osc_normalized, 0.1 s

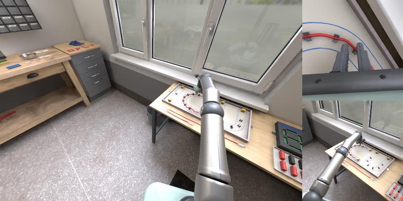R 876 -63 54, 46 -5 -89, 51 -80 32, 14. Base. Camera 14 170 658, 72 17 -67, 23 -97 0

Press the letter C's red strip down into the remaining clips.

[0.000, -0.007, 0.000, -0.124, 0.016, 0.216, 0.74, 0.000, 0.000, 0.000]
